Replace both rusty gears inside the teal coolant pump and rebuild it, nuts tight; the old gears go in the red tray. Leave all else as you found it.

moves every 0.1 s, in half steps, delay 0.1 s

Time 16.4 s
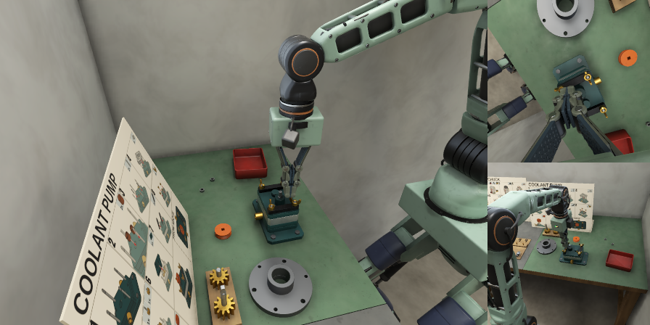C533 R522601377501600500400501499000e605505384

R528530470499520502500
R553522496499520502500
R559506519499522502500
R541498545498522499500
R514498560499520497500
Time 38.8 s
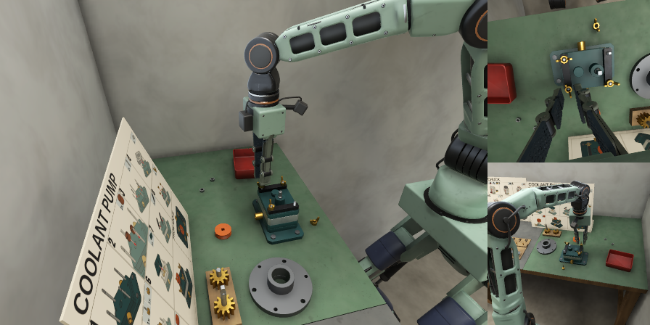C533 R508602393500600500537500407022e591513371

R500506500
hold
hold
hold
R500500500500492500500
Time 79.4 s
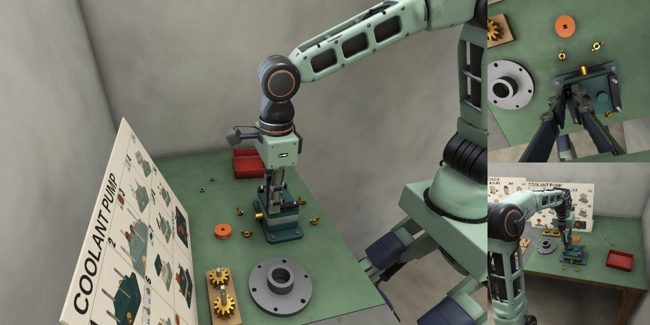C533 R513607374500600500479500598013e595509380

R506420496
R530468481
R558534463
R569572455
R569582455
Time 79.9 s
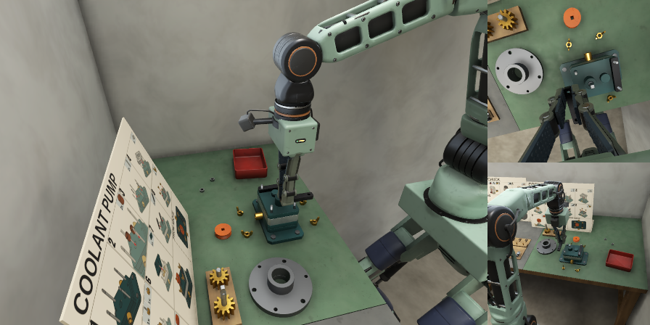C533 R521601369500600500479500598013e603506381

R561586460
R553586466
R532572482
R510554495
R500536500
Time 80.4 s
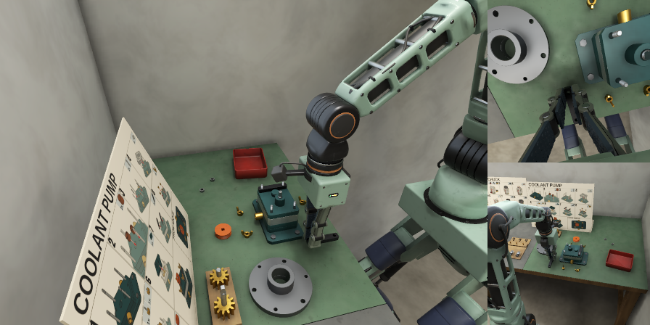C533 R534622360500600500479500598013e606505379

R500520500
R500508500
R500502500
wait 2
R500502500500500500512
hold
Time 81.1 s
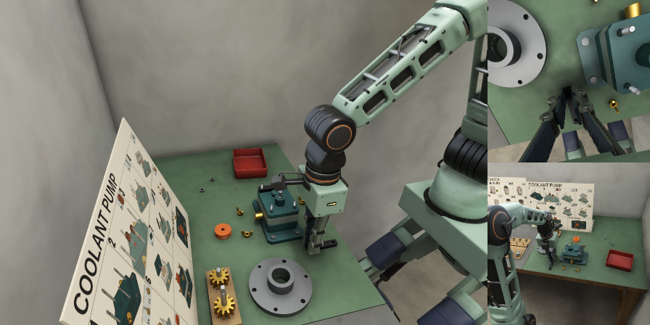C533 R534626360500600500479500598013e603506378

hold
hold
hold
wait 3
R500490500
R500474500500500500497
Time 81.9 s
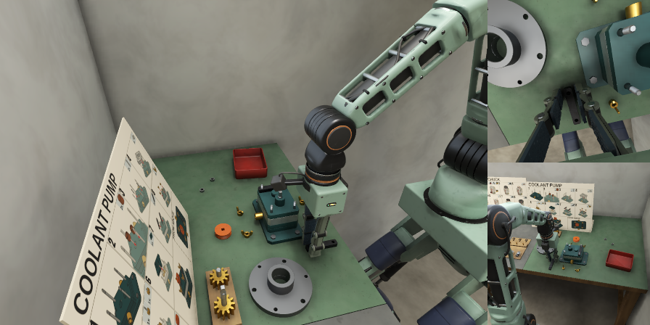C533 R534627360500600500479500598025e603506378

R496440505
R490406511
R477390530
R460396552
R441424576
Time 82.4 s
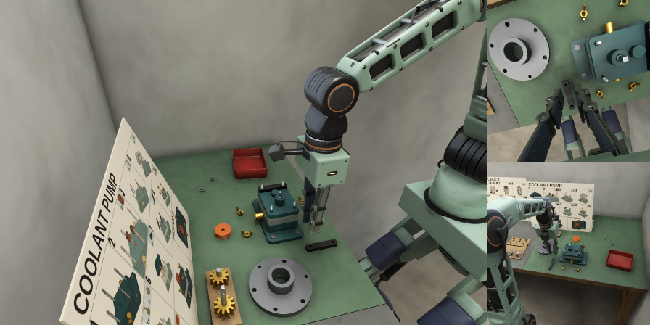C533 R531608363500600500479500598022e610503382

R426452594
R420484603
R424508600
R443536575
R467554544
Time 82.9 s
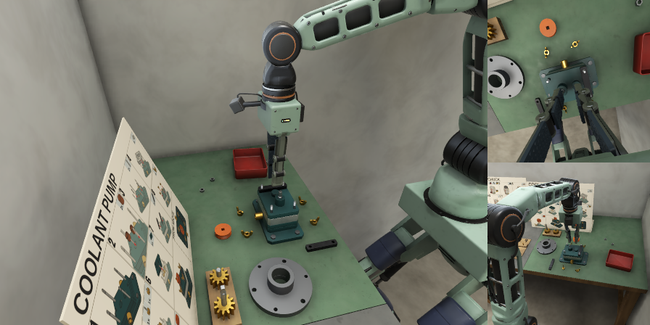C533 R513597388501600500479500598022e598507384

R488540517
hold
hold
hold
R500512500
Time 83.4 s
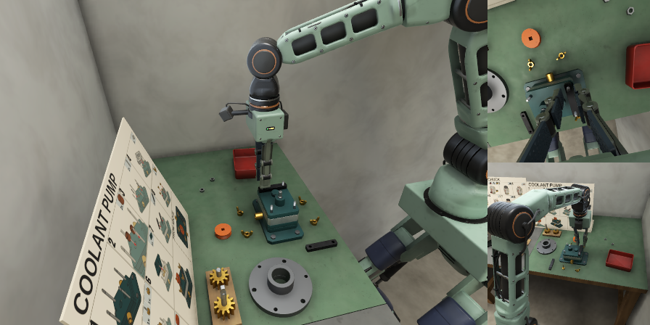C533 R508604393501600500479500598022e592510385

R500522500
R500526500
R498522499e493504491
R500514500
hold
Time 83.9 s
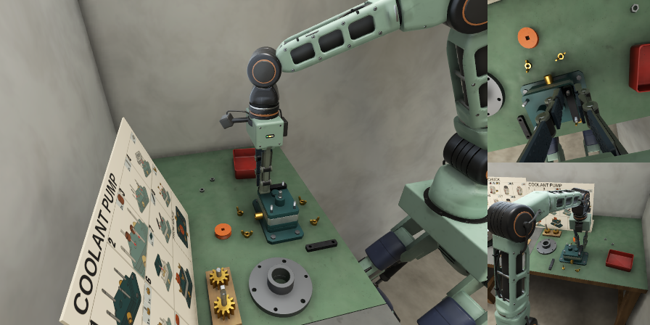C533 R508609394501600500479500598022e590511384

hold
R500498500500500500478
hold
hold
hold
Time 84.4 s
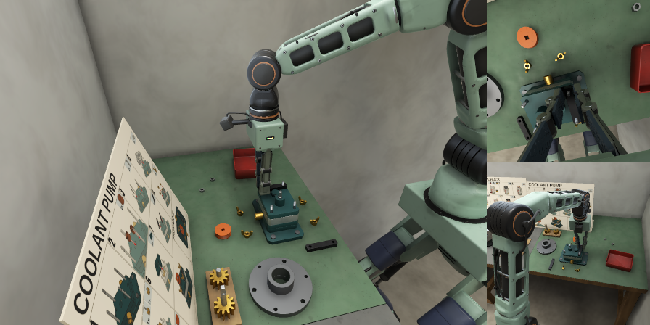C533 R508610393501600500479500598016e590511384

hold
hold
hold
hold
R500478500
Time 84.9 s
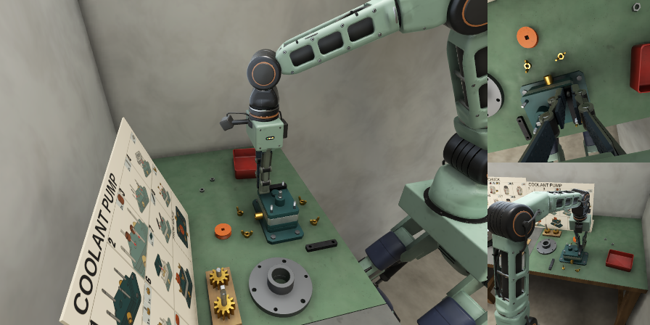C533 R508610393501600500479500598013e590511384

R500452500
R500426500
R499420504
R494470528
R487534553
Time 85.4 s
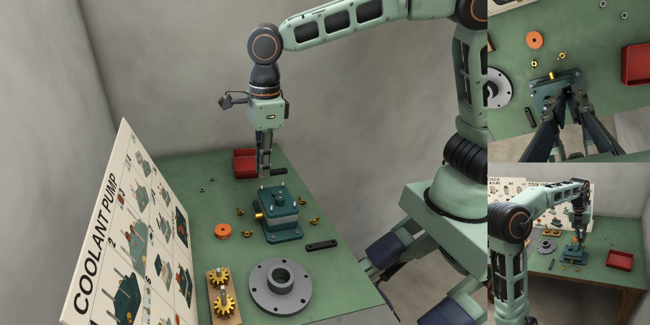C533 R508596394500600500479500598013e594509384

R485574565
R487582559
R491588550
R492586535
R497572520
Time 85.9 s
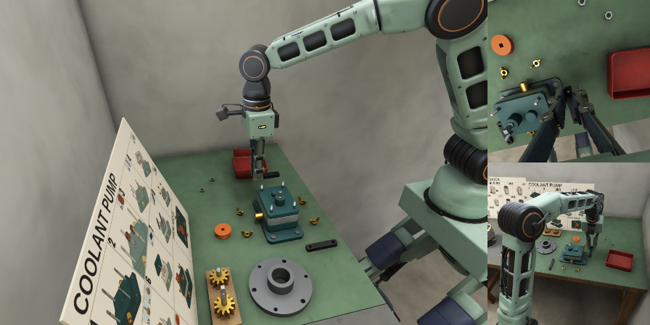C533 R505613408501600500479500598013e585514388

R500552506
R500534500
R501522498
hold
R500502500
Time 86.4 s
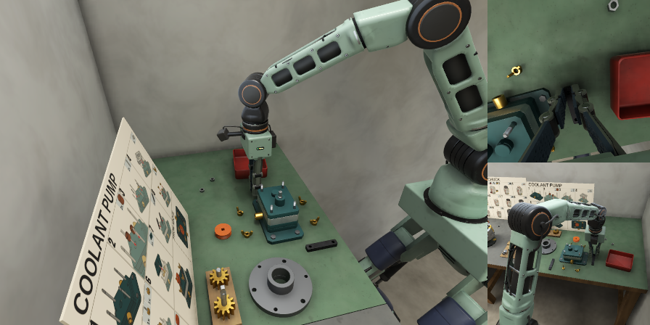C533 R505626411501600500479500598013e580517389

hold
hold
R500502500500500500512
hold
hold
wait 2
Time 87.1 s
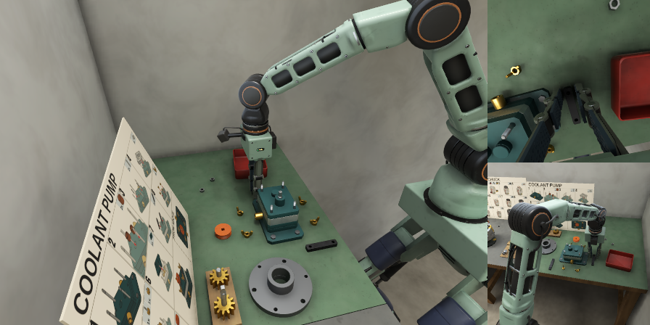C533 R505627411501600500479500598025e580517389

hold
R498482499
R498462499
R500438500
R503422497500498500540
R509408480500500500540
